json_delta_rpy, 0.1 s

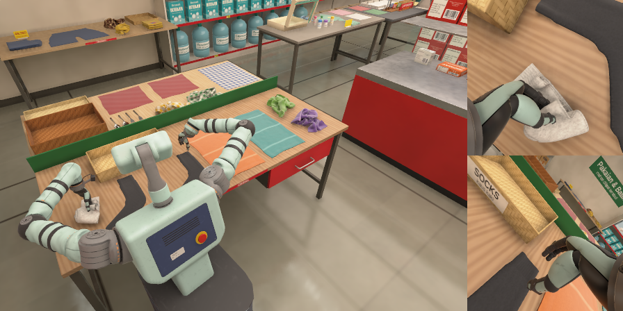R 602 -370 847, 0 0 -100, 100 0 0, 50, tips 13 8 105, 17 71 105, 4 71 106. L 550 191 788, -69 19 -70, -67 19 72, 5, tips 10 -27 105, 18 -43 105, 4 -47 105. Base. Camera -524 226 1814, 59 -50 -64, -65 -76 0

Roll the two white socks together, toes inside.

{"right": {"grip": 0.63}, "left": {"position": {"x": 2.7, "y": -1.3, "z": -0.9}, "rotation": {"roll": 0.0, "pitch": 0.0, "yaw": -1.1}, "grip": 0.00}}
